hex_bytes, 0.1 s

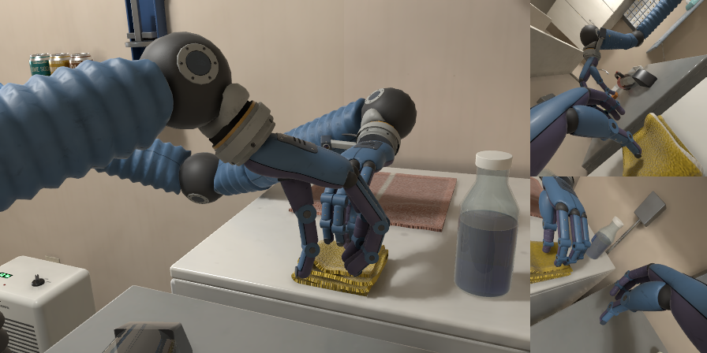R 52 255 483, 14 99 0, 99 -14 1, 35, tips 15 17 144, 23 67 142, 6 67 142, -10 68 137. L 93 306 644, -22 87 -45, 37 50 78, 61, tips 15 -3 143, 23 -80 142, 6 -78 142, -10 -76 138. Camera 371, -1 31 95, 100 5 0

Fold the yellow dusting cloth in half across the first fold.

7FA7FE800800800800B3680080080080080080080080080080080080081F7CF7467E77CC798751800800800800800800800800800800800800
